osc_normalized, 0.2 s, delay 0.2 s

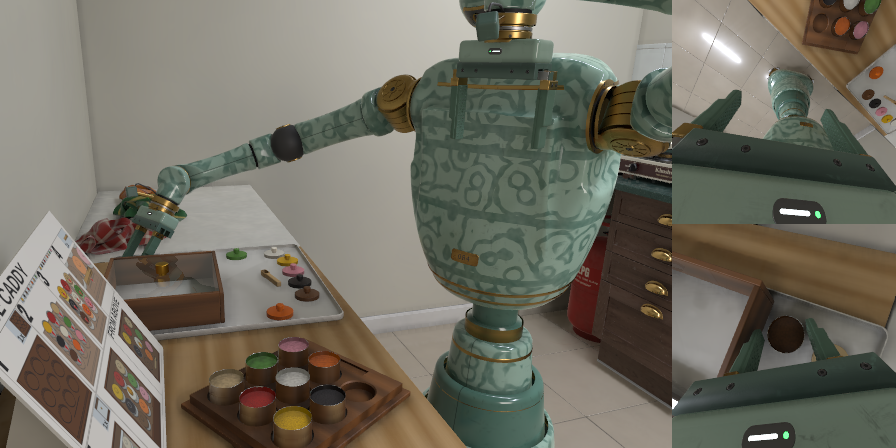R 525 -651 871, 60 4 -80, 7 -100 0, 58. L 358 151 1222, -1 -1 -100, 0 -100 1, 110. Base. Camera 1019 510 1296, -68 -68 -27, -71 70 2

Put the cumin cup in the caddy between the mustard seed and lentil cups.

[0.000, -0.002, -0.023, 0.000, 0.000, 0.000, -0.06, 0.000, 0.000, 0.000, 0.000, 0.000, 0.000, -1.00, 0.000, 0.000, 0.000]
